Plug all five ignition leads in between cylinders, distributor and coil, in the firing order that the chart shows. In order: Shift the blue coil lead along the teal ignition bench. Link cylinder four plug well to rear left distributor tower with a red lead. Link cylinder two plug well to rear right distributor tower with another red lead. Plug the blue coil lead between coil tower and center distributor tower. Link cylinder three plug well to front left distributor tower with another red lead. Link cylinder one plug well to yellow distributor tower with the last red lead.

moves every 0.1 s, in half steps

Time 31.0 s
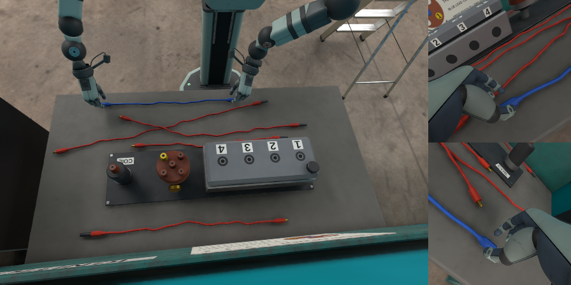C568 R407697369513599508510507401015t512520605i513558606m505537561r491534555e410597438 L531697381459591496491500600015t513480605i512442606m506463562r492466555e596603402

R537454482497500513500 L545454480501500484500
R553458470496500519500m500499501 L565458469501500475500
R564462464497500523500 L580462462503500469500
R569464458497500525500 L587464459504500464500
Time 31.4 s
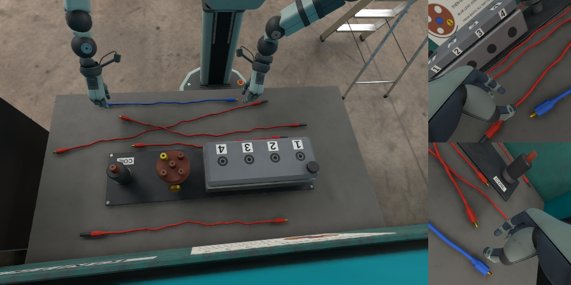C568 R416689363500600506509506401015t512520605i513558606m505536562r491534555e416587433 L544689375475597497491500600015t513480605i512442606m506463562r492466555e600592407

R571464458495500526500 L587464459503500465500
R571464458495498526500 L587464459503500465500
R571464458495498526500 L589464458503500465500e508474519
R569464458495500526500 L587464459504500464500e505478515
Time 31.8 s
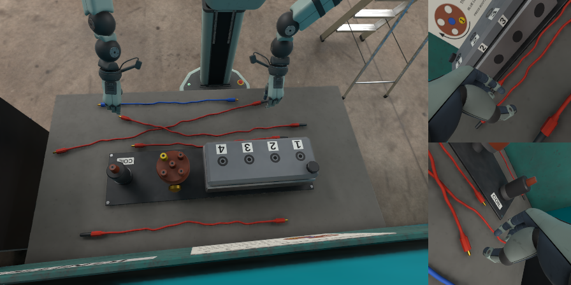C568 R429682354481598503508505400015t512520605i513558606m505536562r491534555e428579423 L563682366500600500491500600015t513480605i512442606m506463562r492466555e602583412

R571464458495500526500 L587464459504500464500e499480513
R571464460495500526500 L587464459503500465500e494482510
R571464460495500526500 L588466460503500465500e491488506
R569464458495500526500 L588466460503500465500
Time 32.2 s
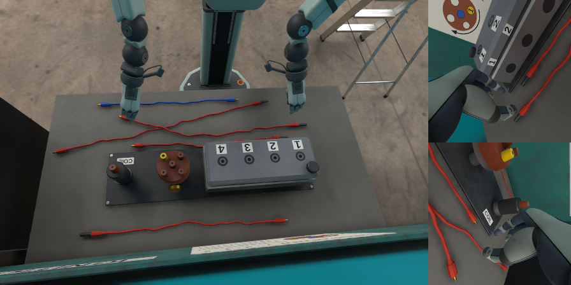C568 R443675345463593500508503400015t512520605i513558606m505536562r491534555e447573413 L581675357525597502492500600015t513480605i512442606m506463562r492466555e602579415

R569466460497498525500 L587468459503500465500
R569466460497498525500 L587466459503500465500
R569466458495500526500 L585466459503500465500
R565468461495500524500 L582468462503500467500
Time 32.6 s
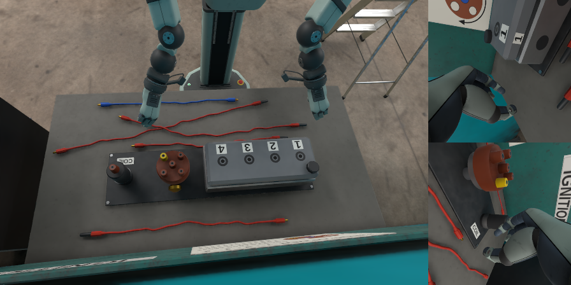C568 R456667336447585497508501400015t512520605i513558606m505536562r491534555e468573406 L600668348549587504492500600015t513480605i512442606m506463562r492466555e599578414

R558472467496500521500 L575472467503500469500
R544478474498500517500 L556478476501500475500
R527486484498500511500 L535486484501500484500
R511492494499500506500 L515492495
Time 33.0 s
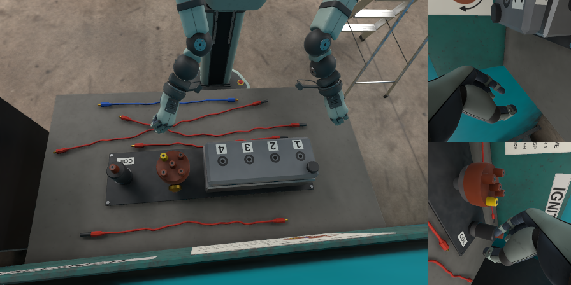C568 R466663330437577496508501400015t512520605i513558606m505536562r491534555e481575404 L613663342563577506491500600015t513480605i512442606m506463562r492466555e596580413

hold
L498498502
hold
hold
hold
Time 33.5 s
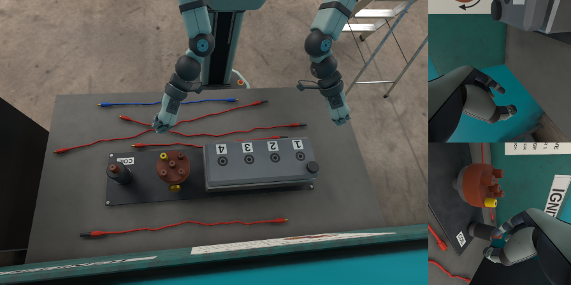C568 R466663329436577496508501400015t512520605i513558606m505536562r491534555e482575403 L614663341564577506492499600015t513480605i512442606m506463562r492466555e596580413

hold
L497498503
R498498502
hold
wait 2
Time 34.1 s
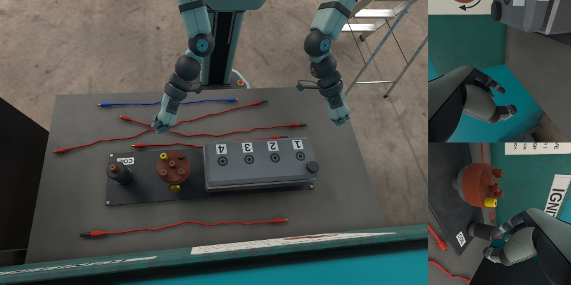C568 R466662329436577496508501400015t512520605i513558606m505536562r491534555e482575403 L613663342564577506492499600015t513480605i512442606m506463562r492466555e596580413

B502499500
B507494500
B515488500
B524481501
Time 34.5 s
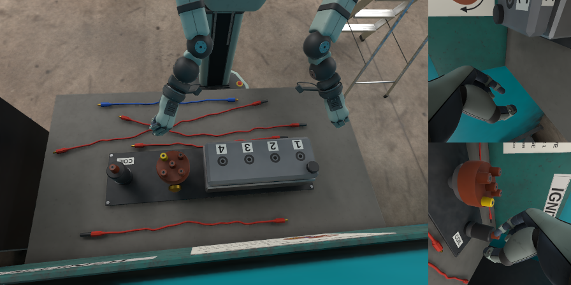C568 R464662326436576495508500400015t512520605i513558606m505536562r491534555e480576400 L611663338563577506491500600015t513480605i512442606m506463562r492466555e594580409

R493506495 B532476501
B538471500
B543466500
B547463501
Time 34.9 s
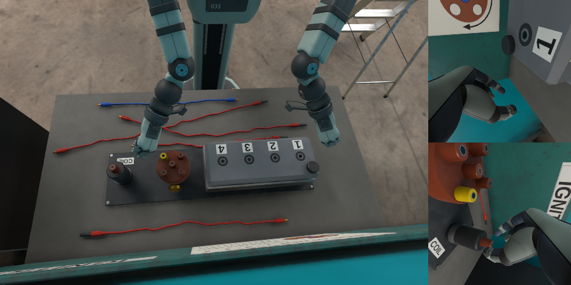C568 R453663307436577496508501400015t512520605i513558606m505536562r491534555e470576384 L600663320564577506491499600015t513480605i512442606m506463562r492466555e584580393

B551461501
B553459501
B553459501
B551460501
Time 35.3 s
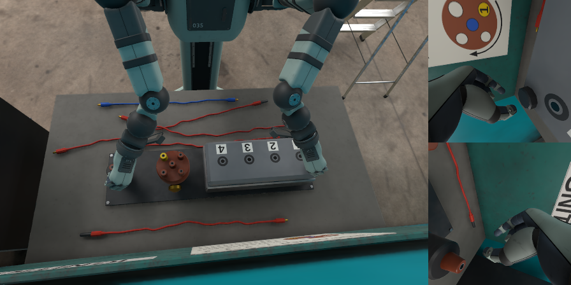C568 R438663283436577495508501400015t512520605i513558606m505536562r491534555e456576361 L586663296564577506491499600015t513480605i512442606m506463562r492466555e570580370

B549462500
B545465500
B540470500
B534474501
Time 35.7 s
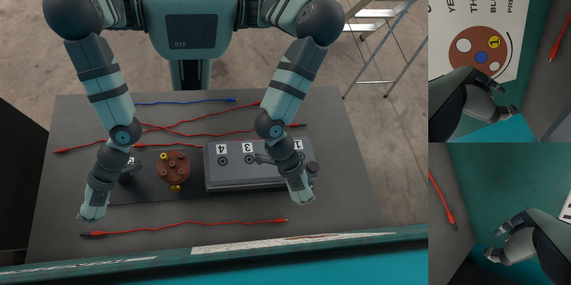C568 R426663264436577495508501400015t512520605i513558606m505536562r491534555e444575340 L574663277564577506491499600015t513480605i512442606m506463562r492466555e557580350

B526479501
B518485501
B510492500
hold
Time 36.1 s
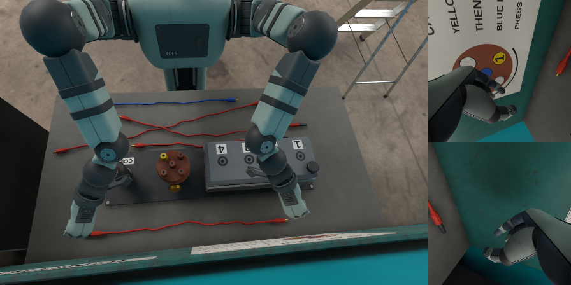C568 R421663256436577495508501400015t512520605i513558606m505536562r491534555e438575331 L569663270564577506491499600015t513480605i512442606m506463562r492466555e552580341

hold
hold
hold
hold
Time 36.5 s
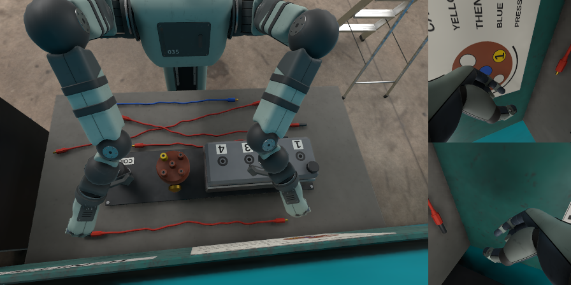C568 R422662257436577495508501400015t512520605i513558606m505536562r491534555e438575331 L570663270564577506491500600015t513480605i512442606m506463562r492466555e552580341

hold
hold
hold
R497504503 L496504499
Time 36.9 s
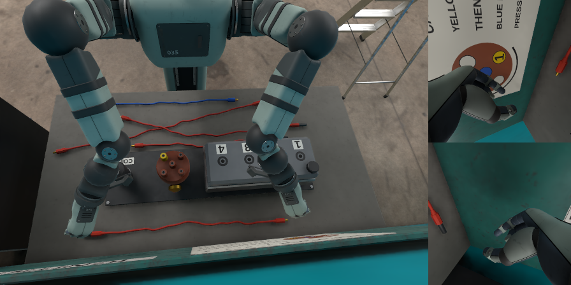C568 R422663257436577495508501400015t512520605i513558606m505536562r491534555e438575331 L570663270564577506491500600015t513480605i512442606m506463562r492466555e552580341

R490518502 L492516492500502500500
R487542497498502500500 L489540486500504500500
R488564492 L490562482
R495584487 L494584481498502498500
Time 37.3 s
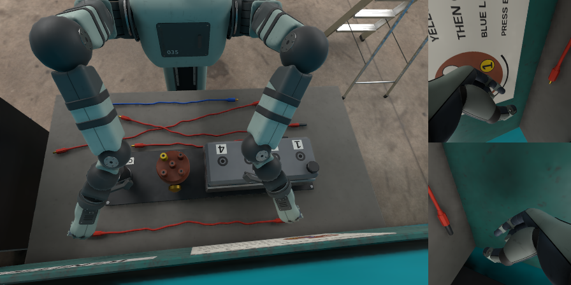C568 R420673256436576495507500400015t512520605i513558606m505536562r491534555e438581327 L568673267564577505492500600015t513480605i512442606m506463562r492466555e550586337

R501594485 L500594482
R501594485 L501594485
R501586487 L501586487
R502564491 L500564492
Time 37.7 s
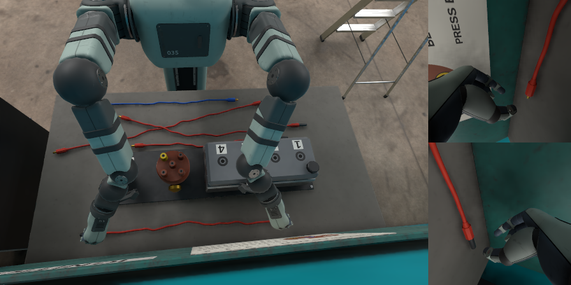C568 R420692252436576495508500400015t512520605i513558606m505536562r491534555e441597320 L568692263564577505493500600015t513480605i512442606m506463562r492466555e547601330

R501542496 L501540496
R500518500 L500518500
L500504502
hold
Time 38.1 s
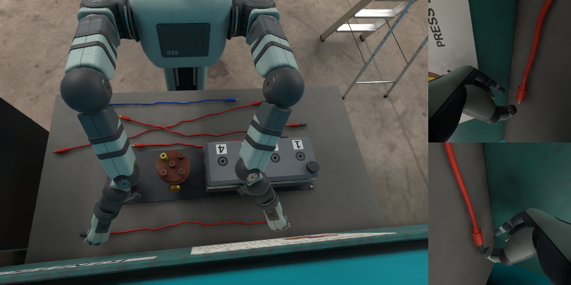C568 R420696251436576495508500400015t512520605i513558606m505536562r491534555e441602319 L568696262564577504493500600015t513480605i512442606m506463562r492466555e546606329

hold
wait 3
L500496502
hold
hold
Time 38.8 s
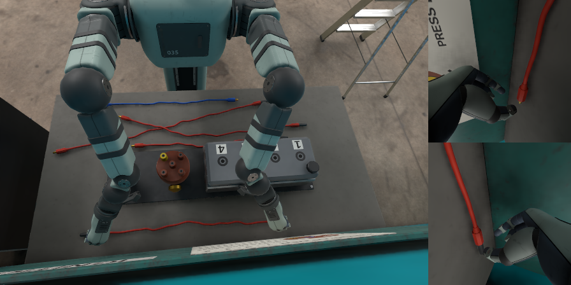C568 R420696251436576495508500400015t512520605i513558606m505536562r491534555e441602319 L568695262564577504493500600015t513480605i512442606m506463562r492466555e546606329

hold
R500502502 L500504502502494500500
R502508502500498500500 L500512500504488501500
R503516503 L497520497504484501500
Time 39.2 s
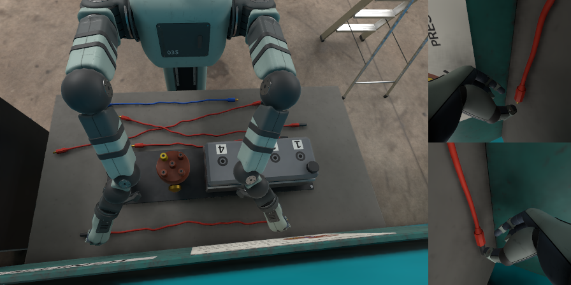C568 R421697251436576494509500400015t512520605i513558606m505536562r491534555e442603318 L568697262563577509487498599015t513480605i512442606m506463562r492466555e544608329

R503520503500498498500 L497524497504484501500
R503522503500498498500 L496526501502490500500
R501522504 L498524502500496500500
R501518504 L501518504
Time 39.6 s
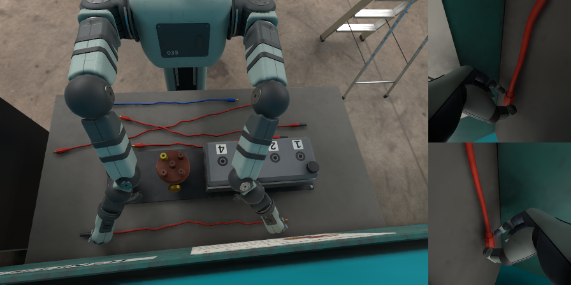C568 R421702252436577494509500400015t512520605i513558606m505536562r491534555e442606318 L568703261563577515481497598015t513480605i512442606m506463562r492466555e541616328

R500512502 L501512504
hold
R500500502
hold
Li501499500
L500500502
R500500502
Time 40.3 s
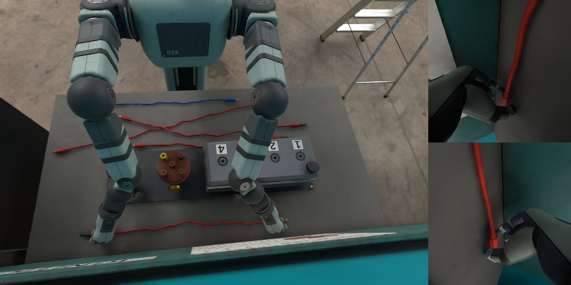C568 R421703252436577494510500400015t512520605i513558606m505536562r491534555e442608317 L568704262563577514481497598015t513480605i513442605m506463562r492466555e541617327

R500502502
Li500499500
R498502502
Rt501500500
hold
Rt501502500i500498500 Lt500498500i500501500
Rt501506500i500494500 Lt500495500i500505500
L500502502t500495500
Ri500493500 Lt500495500i501505500
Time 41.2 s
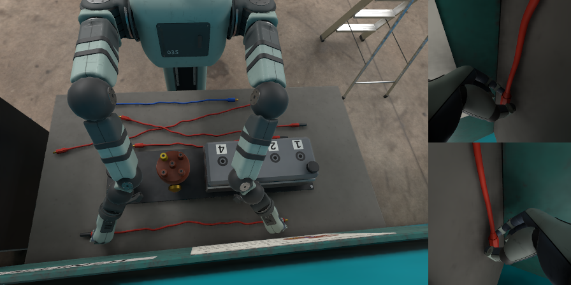C568 R421703251436577494510500400010t512524605i513555606m505536562r491534555e442608317 L568704261563577514481497598010t513477605i512444606m506463562r492466555e541618327

Rt501505500i501493500 Lt500496500i501506500
Rt501505500i501493500 Lt500496500i501507500
Rt500505500i501491499 Lt500495500i501507500
Rt501507498i502489497 Lt499495500i501509499
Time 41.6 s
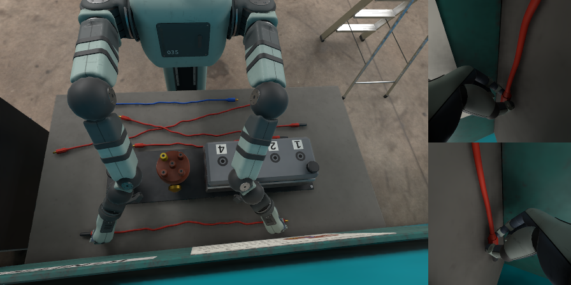C568 R421703251436577493510499400005t512527605i513551607m505536562r491534555e442608317 L568704261563577514481498598005t513473605i512446607m506463562r492466555e541618327

Rt502520492i504477490m500500498r500500498 Lt501488496i503516495m500500499
Rt505531484i507468481m500500497 Lt502476489i505527487m500500497r500500498
R501504504t505533482i507467479r500500497 Lt505467482i508535479
Rt505533482i507466479m500500497 Lm500500497r500500498
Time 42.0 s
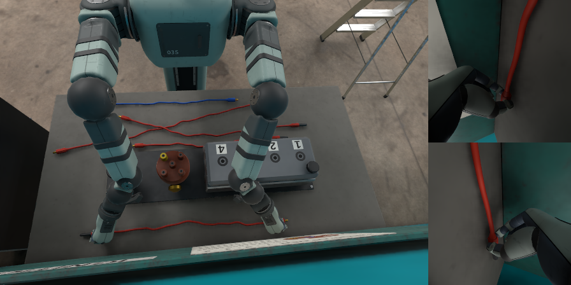C568 R421703251436577493510499400000t512530604i514547605m505536560r491534553e442608317 L568704261563577514481498598002t513471604i513449606m506463560r492466554e541618327

Rt505531483m500500497r500500498 Lt504467482i507535479m500500497r500500498
Ri507468480r500500498 Lr500500498
Rm500500497r500500498 Lm500500497r500500498
hold
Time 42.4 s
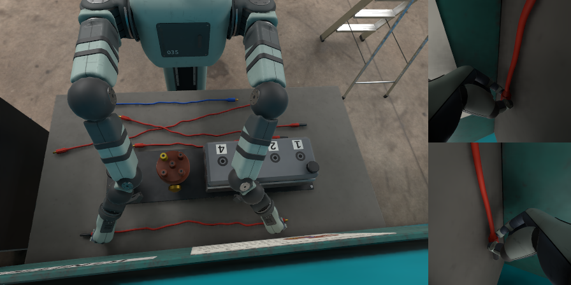C568 R421703251436577493509499400000t511531604i513548606m506536556r491534551e442608317 L568704261563577514481498598001t513470604i513449606m506463556r492466551e541618327

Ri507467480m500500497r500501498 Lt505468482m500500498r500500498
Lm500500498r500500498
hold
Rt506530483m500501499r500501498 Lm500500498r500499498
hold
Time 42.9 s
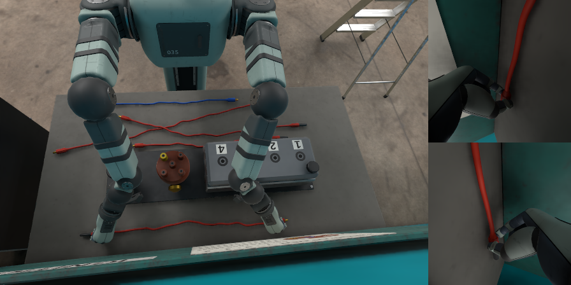C568 R421703251436577493509499400000t511531603i513548606m506537554r491535548e442608317 L568704261563577514481498598001t513470604i513449606m506463554r492465548e541618327

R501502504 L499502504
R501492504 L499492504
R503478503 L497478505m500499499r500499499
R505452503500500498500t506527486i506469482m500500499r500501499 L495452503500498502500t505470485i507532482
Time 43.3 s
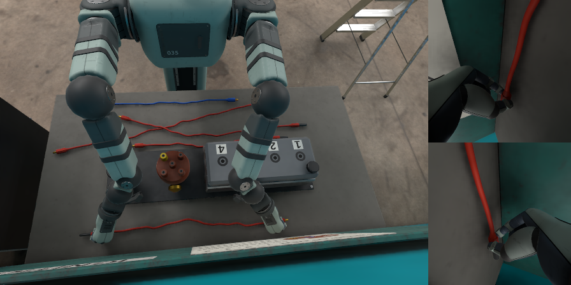C568 R422701251437577494510500400000t511531603i514548606m506537553r491535547e442606318 L567701262562577515481497598002t513470604i513449606m506462553r492464547e541616328

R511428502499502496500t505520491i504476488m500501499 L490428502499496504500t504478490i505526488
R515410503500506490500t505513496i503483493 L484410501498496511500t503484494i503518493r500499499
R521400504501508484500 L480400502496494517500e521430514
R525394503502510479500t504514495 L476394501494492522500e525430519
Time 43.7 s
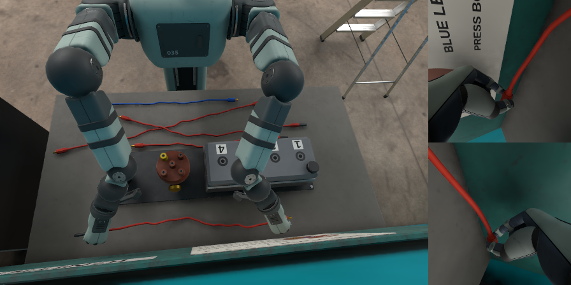C568 R425682252443582496505499400002t513529604i516548606m506538552r491536546e440592322 L564683261555582515478497597003t514471604i514449606m506462552r492463546e544602330

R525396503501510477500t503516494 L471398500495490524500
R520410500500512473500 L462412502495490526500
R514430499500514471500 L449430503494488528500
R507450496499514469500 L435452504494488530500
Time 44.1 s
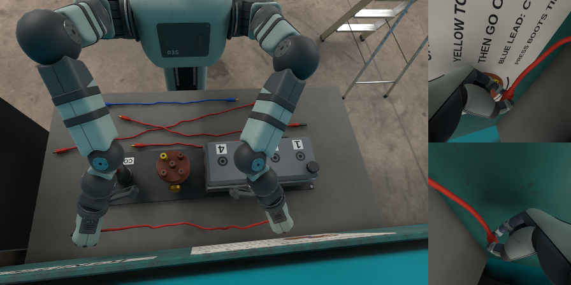C568 R430666252460592501496499400001t512530604i517548606m506538552r491536546e434579328 L554666261537592515471496596003t514471604i514449606m506462552r492463546e547589335

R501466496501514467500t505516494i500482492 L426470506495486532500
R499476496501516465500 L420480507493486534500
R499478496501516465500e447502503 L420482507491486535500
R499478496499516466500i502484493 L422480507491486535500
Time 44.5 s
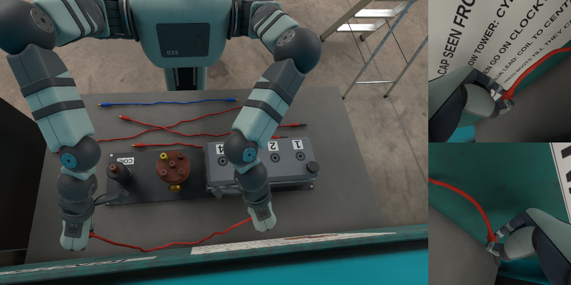C568 R431661250484599505485502401002t515529604i513548606m506538552r491536546e424577330 L537662262513598512463493593003t514471604i514449606m506462552r492463546e546586336

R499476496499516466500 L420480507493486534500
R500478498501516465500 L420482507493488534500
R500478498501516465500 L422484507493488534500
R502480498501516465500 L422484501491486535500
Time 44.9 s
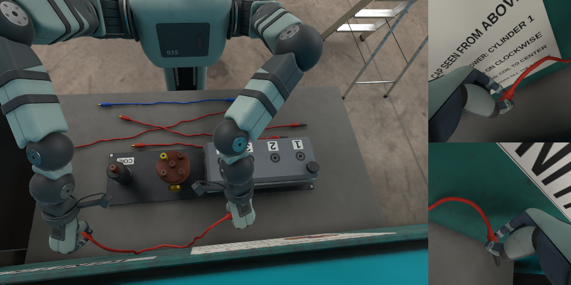C568 R432657249509599505475507404002t516529604i513548606m506538552r491536546e414577332 L519658263488599508457488589003t514471604i514449606m506462552r492463546e547585337

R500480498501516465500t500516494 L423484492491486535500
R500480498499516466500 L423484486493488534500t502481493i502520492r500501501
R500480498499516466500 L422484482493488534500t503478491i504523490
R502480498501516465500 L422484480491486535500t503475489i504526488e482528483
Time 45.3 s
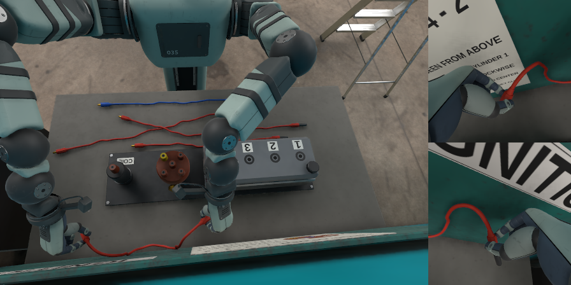C568 R432653248534594503466515407002t515529604i513548606m506538552r491536546e405579334 L502655259464593500452481586003t515471604i513449606m506462552r492464547e544587336

R502480498501514465500 L424484480491486535500t504472487i506529486
R502480498499516466500 L424484480491486535500t503469484i507531483
R502482500499516466500 L424484480491488535500t503466482i507534480
R502482500501514467500 L428484481493488532500
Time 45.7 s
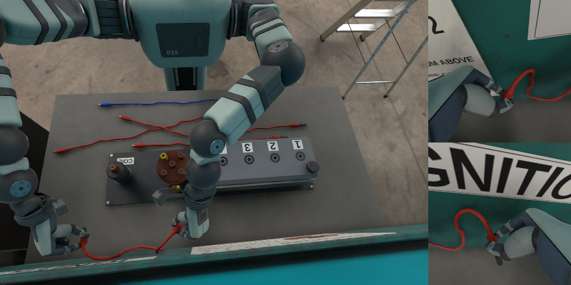C568 R433649247556583498461524411002t514529604i513548606m506538552r491536546e397582336 L485651254443581491449473582002t515471604i513450606m506462552r492464547e541592333

R502484500502514471500 L433488484492488530500t503467482
R502486500499510478500 L450490486493490524500
R502492502499506484500 L468492493495494515500
R502494502 L487494497t501473487i506528485r500500499
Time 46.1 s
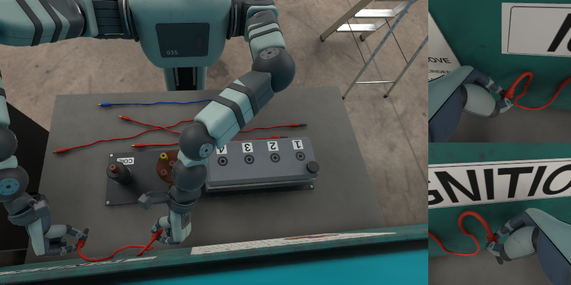C568 R434647247568573494460530414002t514529604i513548606m506538552r491536546e392585338 L475649251432572485449469580002t515471604i513450606m506462552r492464547e537595332

R502496502500502498500 L496498501499500504500t500481492i504521491r500499499
Lt499484494i503518493
hold
Rt500516494i503483493 L503498503
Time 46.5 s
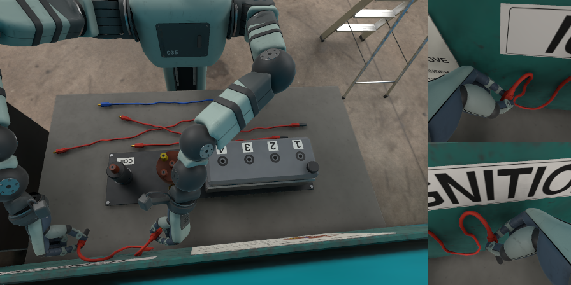C568 R434647246568573494459530414002t514529604i513548606m506538552r491536546e392585338 L474649250431571485449468580003t514472605i513450606m506462552r492463546e537596332

hold
R503498503
hold
hold
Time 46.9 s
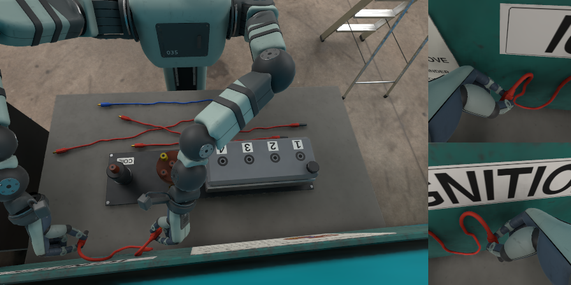C568 R434647247568573494459530414002t512529604i513548606m506538552r491536546e392585338 L474649251431571485449468580003t514472605i513450606m506462552r492463546e537596332

hold
B499501500
B492504500
B480510499
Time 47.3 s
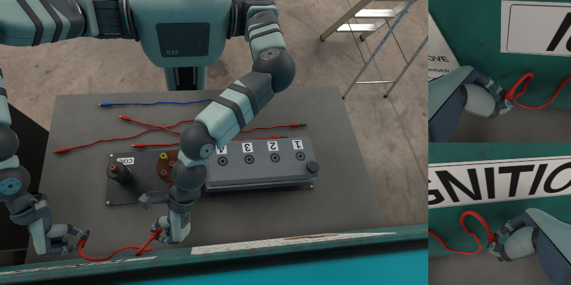C568 R434647248568573494459531414002t512529604i513548606m506538552r491536546e392585339 L475650252431571485449468580003t514472605i513450606m506462552r492463546e537596333

R504494509 B466516499
B454522498
B447525498
B446526498
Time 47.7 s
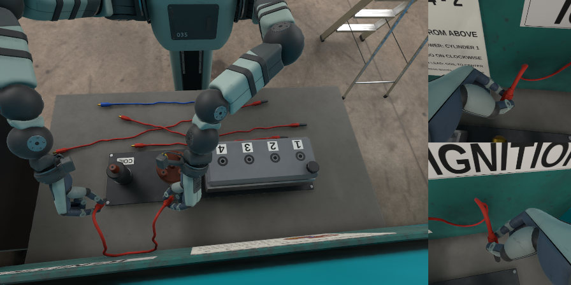C568 R441646270567573493459530414002t512529604i513548606m506538552r491536546e397585358 L482648273431571485450468580003t514472605i513450606m506462552r492463546e544595350

B451524499
L499506494502500498500 B460519499
B473513499
B487506499
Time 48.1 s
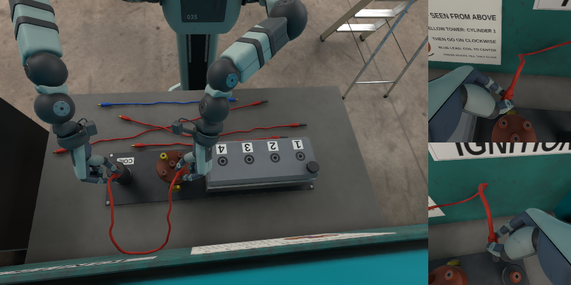C568 R446646286567574493458530414002t513529604i513548606m506538552r491536546e404585375 L487649289432572485449469580003t514472605i513450606m506462552r492463546e548596368

hold
hold
hold
Rt503516494
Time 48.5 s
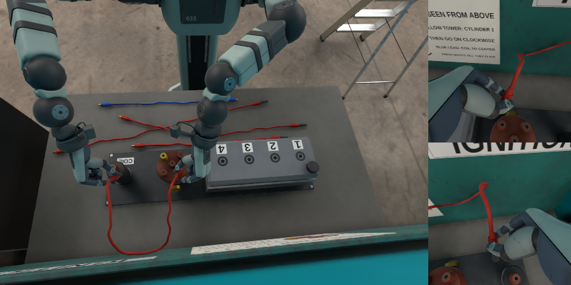C568 R445647284568573493458531414002t513529604i513548606m506538552r491536546e404585376 L486650287432572486450468580003t514472605i513450606m506462552r492463546e549596369

R505490511
hold
hold
hold
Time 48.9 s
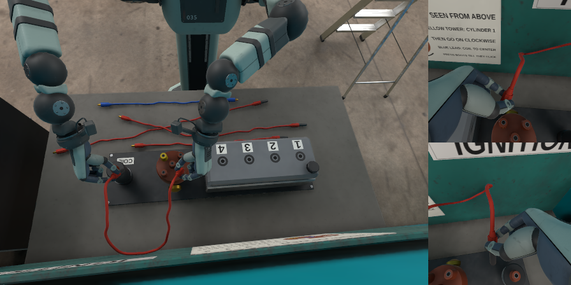C568 R446647285568573493458530414002t515529604i513548606m506538552r491536546e404585377 L486649289432572485450469580003t514472605i513450606m506462552r492463546e549595369

Rt499516494
hold
hold
hold
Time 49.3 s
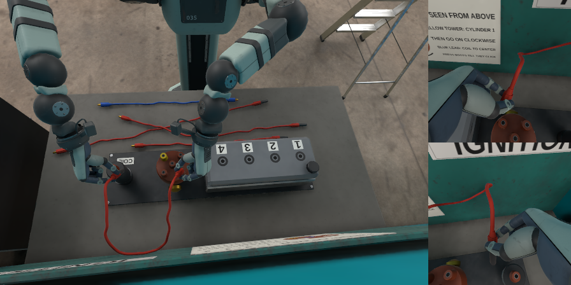C568 R446647285568573493458530414002t515529604i513548606m506538552r491536546e404585377 L486649289432572485450468580003t514472605i513450606m506462552r492463546e549595369

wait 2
Rt498516494
hold
R504498507496500501500 L504500509496500499500
R503502512490500500500 L505504513490500500500
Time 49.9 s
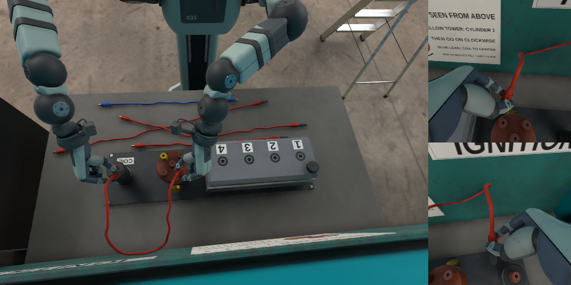C568 R446647285567573492458529414002t514529604i513548606m506538552r491536546e404585377 L486649289432572485449469581003t514472605i513450606m506462552r492463546e550595369

R502508518484500499500 L504508520484500499500
R501514522479500498500 L503516522477502499500
R501520524473500498500 L499522525473502498500t499483494r500501501
R499522525469500497500 L499526525471500496500
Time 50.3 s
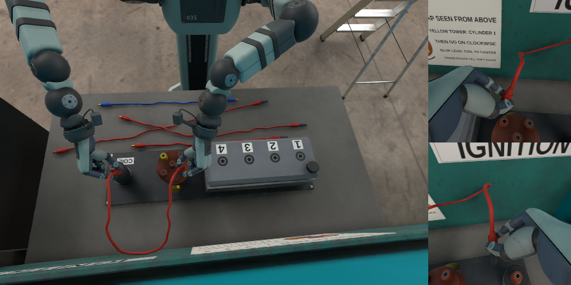C568 R446650288568571482458517411002t514529604i513548606m506538552r491536546e397588382 L487652292433569475450482585003t514472605i513450606m506462552r492463546e556596369

R499524523471500496500 L501524522471500498500
R498520521475500497500 L500520520475500499500
R501514514483500498500 L501514516482500500500
R502508510489500498500 L503508512487500499500
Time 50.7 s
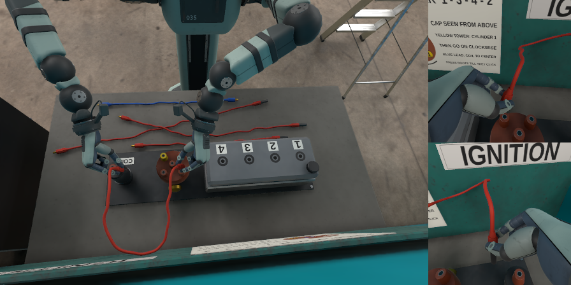C568 R446654292570565470459502409002t514529604i513548606m506538552r491536546e390595386 L486657296434565462449498586003t514472605i513450606m506462552r492464547e559598369

R501502506t497516494
R501500504498500500500 L501500504
hold
hold
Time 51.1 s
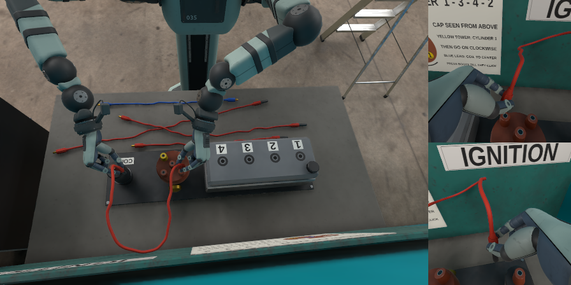C568 R445655292570564468459500409002t511529604i513548606m506538552r491536546e389596386 L486657296434564461449500586003t514472605i513450606m506462552r492464547e559598369

R503496503
Rt502516494
hold
hold
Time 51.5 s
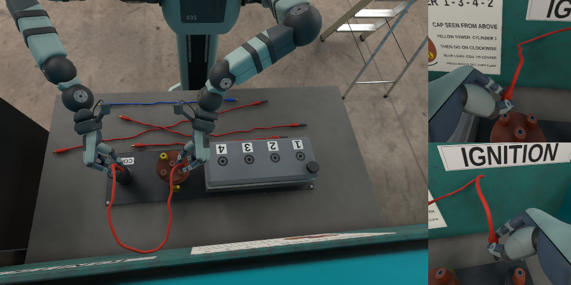C568 R446654292570564468459500409002t511529604i513548606m506538552r491536546e389596386 L486657296434564461449500586003t514472605i513450606m506462552r492464547e559598369

hold
hold
hold
hold
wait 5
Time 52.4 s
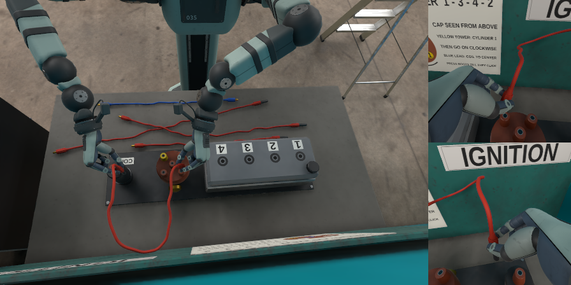C568 R446654292570564468459500409002t511529604i513548606m506538552r491536546e389596386 L486657296434564461449500586003t514472605i513450606m506462552r492464547e559598369

hold
hold
Rt503516494
Lt498482493
hold
